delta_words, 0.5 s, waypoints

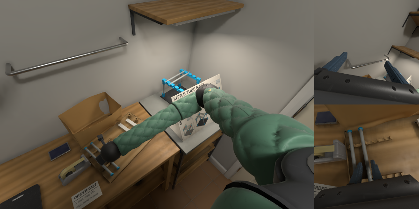R -283 765 369, -42 84 33, 61 0 79, 25. L -512 133 316, 3 7 100, 100 -6 -3, 110. Base. Head -22 45. Camera 812, 0 71 71, 100 -1 0

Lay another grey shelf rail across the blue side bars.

R left 13 down 20 away 10 tipaway 0 L right 0 tipaway 0 B500500500 E501500
